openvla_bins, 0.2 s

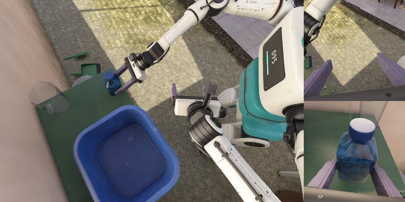R -178 -75 768, -75 51 43, -39 -85 35, 70. L 144 -51 609, 5 -48 88, 100 5 -3, 108. Camera 767, -1 -37 -93

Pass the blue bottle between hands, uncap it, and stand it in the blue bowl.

128 128 128 128 128 128 120 128 128 128 128 128 128 215
